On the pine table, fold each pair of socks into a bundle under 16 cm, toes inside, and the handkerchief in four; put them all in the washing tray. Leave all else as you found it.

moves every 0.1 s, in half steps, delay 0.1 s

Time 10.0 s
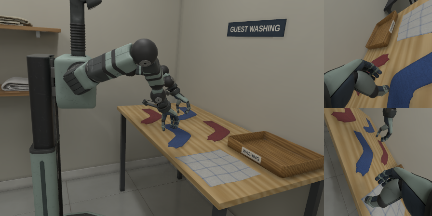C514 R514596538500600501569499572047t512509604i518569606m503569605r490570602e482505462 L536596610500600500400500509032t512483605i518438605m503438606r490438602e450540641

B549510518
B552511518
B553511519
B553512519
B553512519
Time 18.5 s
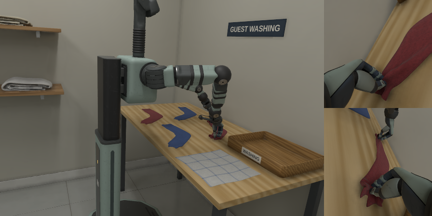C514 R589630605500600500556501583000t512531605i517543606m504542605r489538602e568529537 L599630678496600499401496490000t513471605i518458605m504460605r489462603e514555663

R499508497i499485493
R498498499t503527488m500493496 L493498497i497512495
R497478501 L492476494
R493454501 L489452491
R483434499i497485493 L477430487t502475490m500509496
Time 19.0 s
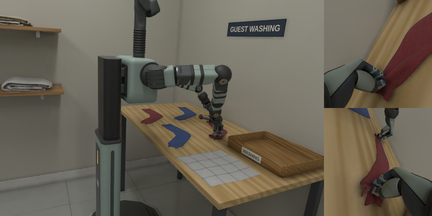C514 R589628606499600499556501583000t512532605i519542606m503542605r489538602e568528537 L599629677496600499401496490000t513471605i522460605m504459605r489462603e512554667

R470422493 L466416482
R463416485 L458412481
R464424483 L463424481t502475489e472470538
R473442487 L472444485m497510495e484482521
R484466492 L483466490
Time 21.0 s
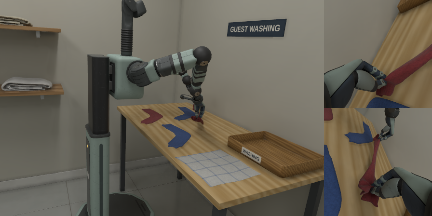C514 R559604623499600499556501583000t511533605i517543606m502542605r489538602e542509550 L568604693496600499401496490000t514470605i522460605m507458607r489462603e480542706

B477564500
B476566500
B476567500
B475566500
B476565500
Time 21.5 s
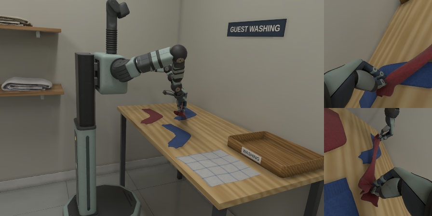C514 R532604650499600499556501583000t511533605i517543606m502542605r489538602e516509576 L542604720496600499401496490000t514470605i522460605m507458607r489462603e454542732

B477563500
B478560500
B479557500
B481552500
B483546500
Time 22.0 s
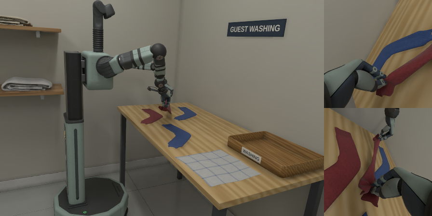C514 R507604676500600499556501583000t511533605i517543606m502542605r489538602e490509601 L517605746496600499401496490000t514470605i522460605m507458607r489462603e428542757

B485540500
B488533500
B491526500
B493518500
B496511500
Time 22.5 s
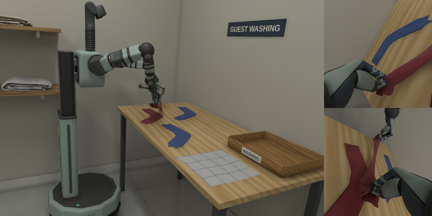C514 R492604691500600499556501583000t511533605i517543606m502542605r489538602e475509617 L501604761496600499401496490000t514470605i522460605m507458607r489462603e413542773

hold
hold
hold
hold
hold
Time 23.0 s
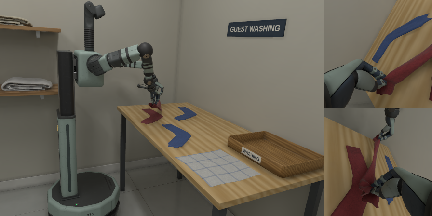C514 R490605693499600499556501583000t511533605i517543606m502542605r489538602e473509619 L500605763496600499401496490000t514470605i522460605m507458607r489462603e411542775

hold
hold
hold
hold
hold
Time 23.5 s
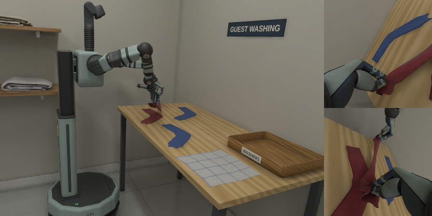C514 R490604693500600499556501583000t511533605i517543606m502542605r489538602e473509619 L499604763496600499401496490000t514470605i522460605m507458607r489462603e411542775

hold
hold
R503508479500496500500 L493506481501496498500
R510518458501492498500 L489518462501492498500
R516528437503490499500 L485528441502490496500
R520534423503488499500 L482532428503488495500
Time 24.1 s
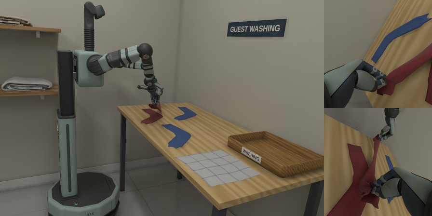C514 R491606689500600499554501584000t511533605i517543606m502542605r489538602e473511614 L498607759497600499401497487000t514470605i522460605m507458607r489462603e411543775

R517538420503486499500 L477538426503486495500
R508540429503486499500 L471542434500486496500
R487540452 L461544456e496534494
R467538476 L455544477e483532508
R457534493 L452542494i494511495e476530513
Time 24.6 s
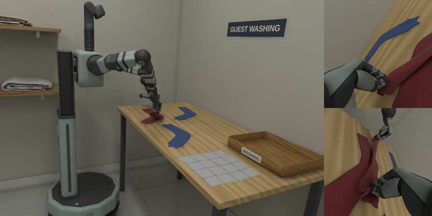C514 R494617670500600501544499590000t511533605i517543606m502542605r489538602e471519598 L492617742501600500403501477000t514470605i522460605m507458607r489462603e411551773

R457532498 L453538501
R465526499 L464532501i495513494
R478518501 L478526501i498515493
R487510500 L489514499
R496502500
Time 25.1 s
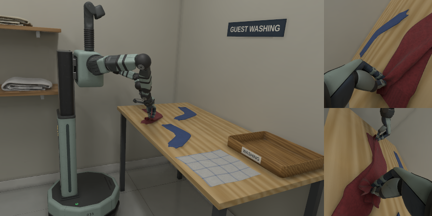C514 R485625669501600501544499590000t511533605i517543606m502542605r489538602e472524598 L483627741501600500403501477000t513470605i518458605m507459606r489462603e406556776

hold
hold
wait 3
L499500502
hold
hold
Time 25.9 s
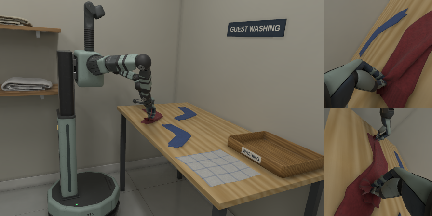C514 R485626669501600501544499590000t511533605i517543606m502542605r489538602e472525598 L482628741501600500403501477000t513470605i519458605m507459606r489462603e405556776

hold
L498492499t502476490i498513494r500498500
R499496502500498500500 L497484501t501488495i499502498m497501498r499490501
R503478512500492500500 L497462501t500505499i500488500m497487499r499483501
R508460526500484500500 L496442509t501513500i501482500m499480500r500480500
R518452543500476500500e504470526 L491434540t500516500i500481499m498483499e481472522
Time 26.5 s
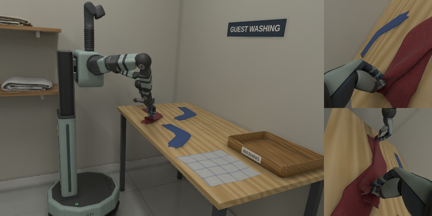C514 R486623671500600501541499591000t511533605i517543606m502542605r489538602e472523599 L482622741501600500403501477006t513470604i518452605m504452606r489450603e406555777

R524452557500472500500 L483440571t500510500i500490499m499490499r501492499
R532458574498468499500 L477454593t500504500i500497500
R537466587498466499500 L477462604m500499500
R536478594500466500500 L475470607r500499500
R529488595500466500500 L476470606e445486528
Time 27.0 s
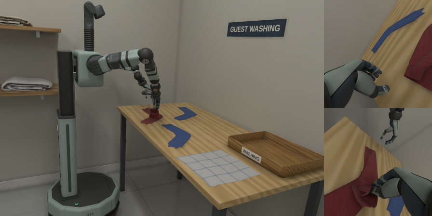C514 R494612690500600500513500599000t511533605i517543606m502542605r489538602e475516613 L478609763501600500403501477032t513483604i518438605m503438605r490439602e395546786

R503498594500464500500 L477470604
R477508593500464500500 L477472597
R464520589500466500500 L481474579501500498500
R461532581501466498500 L485482557
R466540564501470498500 L491490529
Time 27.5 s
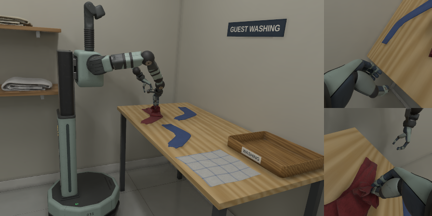C514 R491614715500600499481500598000t511533605i517543606m502542605r489538602e476521638 L472602788501600500403501477032t513483604i518438605m503438605r490438602e382541792

R476544546500476500500
R484542530500482500500
R489536519502486501500
R494520508503492499500
L499498497
